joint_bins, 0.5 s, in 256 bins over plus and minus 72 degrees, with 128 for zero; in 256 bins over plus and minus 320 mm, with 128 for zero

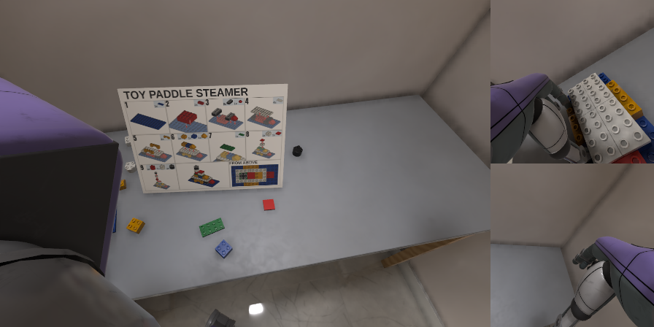R joints 131 44 -62 96 -101 107 -133, 494 -191 599, 0 0 -100, 100 0 0, 96, tips 15 -12 123, 21 106 124, 4 106 125, -13 107 122. L joints -19 12 41 113 -4 -96 104, 47 523 27, 0 2 -100, 72 -70 -1, 45, tips 16 -6 125, 16 -88 126, 6 -45 63, -10 -43 56. Torso joints 476. Base. Head 30 55. Camera 126 36 614, 50 29 -82, 50 -87 0

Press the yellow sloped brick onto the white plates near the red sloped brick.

128 128 128 128 128 128 128 255 128 128 128 128 128 128 128 128 128 128 128 128 127 128 130 133 129 124 126 129 128 129 128 127 127 128 128 128 132 128 129 132 128 128 128 128 128 128
